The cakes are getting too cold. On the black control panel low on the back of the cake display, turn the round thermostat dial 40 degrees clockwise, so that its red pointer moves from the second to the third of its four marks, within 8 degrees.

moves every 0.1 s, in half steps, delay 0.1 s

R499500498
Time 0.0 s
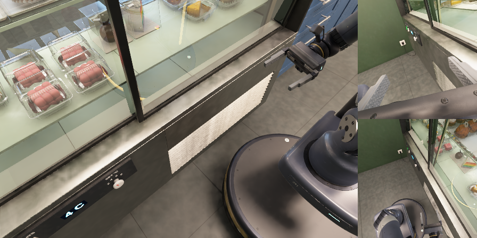C556 R578629379414530459457499590110e620537365

R487502493502502496500
R469504484504506486500
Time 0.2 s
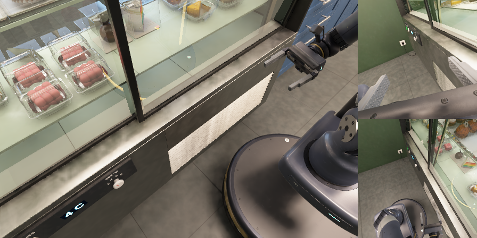C556 R577630378414531460457499590110e619537365

R450508474508510478500
R437516467510512471500
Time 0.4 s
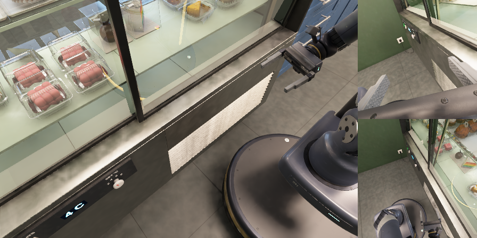C556 R571631376415539464461500592110e615533359

R426522463512512467500
R422524458512510464500
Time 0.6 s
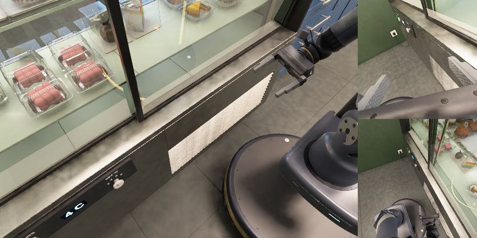C556 R561634371421554470466501594110e610529351

R421526456512510467500
R418528453513510469500
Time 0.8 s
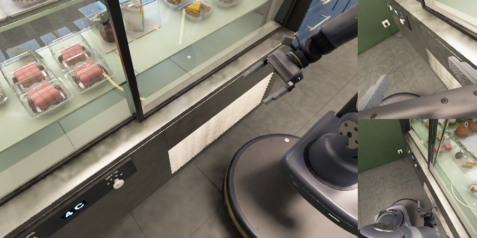C556 R554636367426562475468501595110e604526343

R418528450513512469500
R419528448514512473500
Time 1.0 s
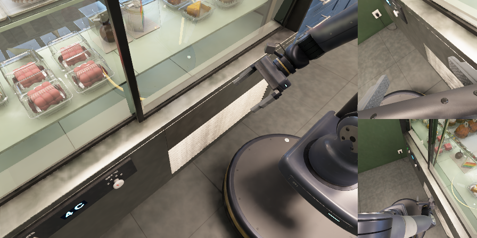C556 R545639362433572481472500596110e600524336

R420526446515512477500
R420524444515514480500
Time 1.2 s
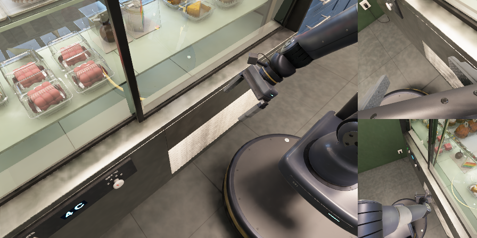C556 R534643355440579490478495597110e597523331

R421522441513516484500
R422522440515518487500
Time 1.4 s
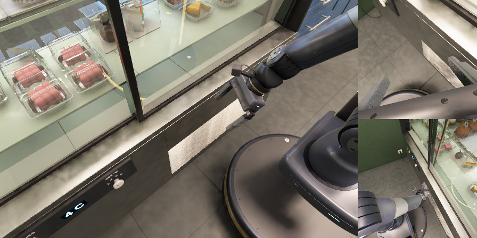C556 R527645350443582496482493598110e593523327

R423524437516518492500
R424524435517518496500
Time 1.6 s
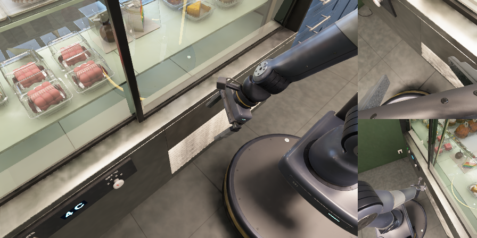C556 R519648343446584505489487599110e586524324

R429526439517518499500
R434524441518518503500
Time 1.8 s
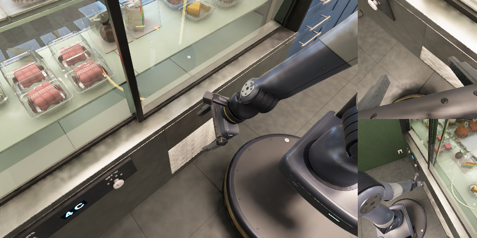C556 R509651335448584517497479598110e578526320

R433524443519518508493
R428526440523518512500
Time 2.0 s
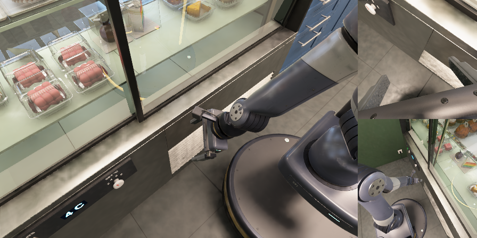C556 R503654330447582524503473596107e570530314

R431530440525518515489
R432532442525516518500
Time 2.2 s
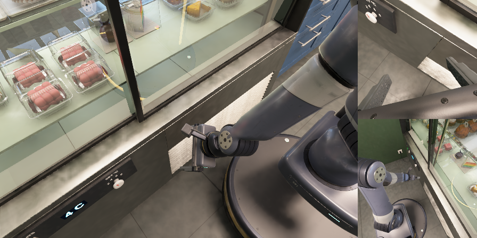C556 R496657323445576536512465593096e561535306

R433532446526516523492
R437532451525514524500
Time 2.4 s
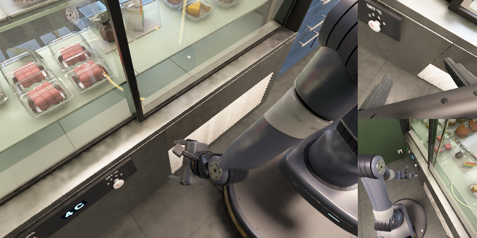C556 R488661317442567546521457588088e552543298

R439534454524512527493
R440536458524510527500
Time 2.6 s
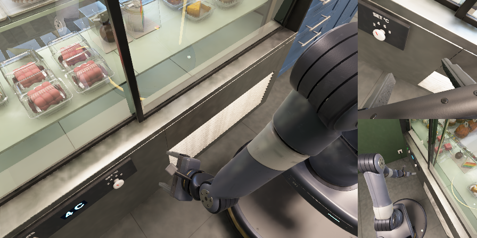C556 R479666311438554557531451581081e545552289

R442536460524508527492
R444536460523508528500
